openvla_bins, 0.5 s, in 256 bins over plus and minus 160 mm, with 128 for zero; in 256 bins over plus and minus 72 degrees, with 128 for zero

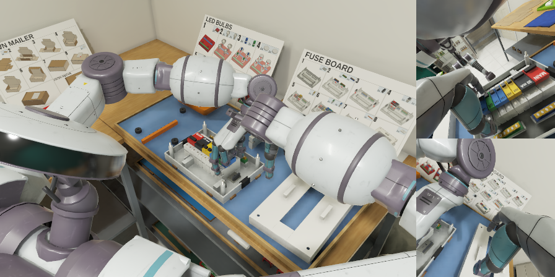R 202 62 931, 5 76 65, 73 -47 49, 61, tips 22 3 153, 21 113 155, 9 55 93. L 64 72 1065, 6 76 65, 73 -48 49, 54, tips 22 -7 153, 21 -108 155, 9 -56 79. Camera 824, -6 -76 -65

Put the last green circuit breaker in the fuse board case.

121 98 175 128 129 128 135 128 127 128 129 129 128 128 128 128 94 74 144 125 88 94 131 128 133 128 128 123 128 128 130 135
